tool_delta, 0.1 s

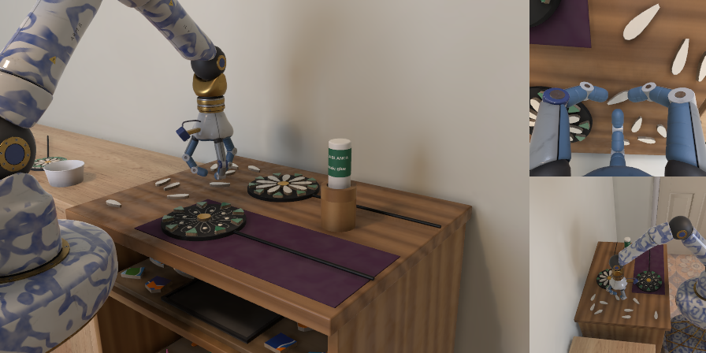R -122 363 1126, -1 100 -1, -39 0 92, 31, tips 0 -24 132, 21 12 132, -20 12 132. Base. Camera 391, -1 31 95, 100 3 0

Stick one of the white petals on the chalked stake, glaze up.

R494512514499499500499t500500500i500500500m500500500 B500500500
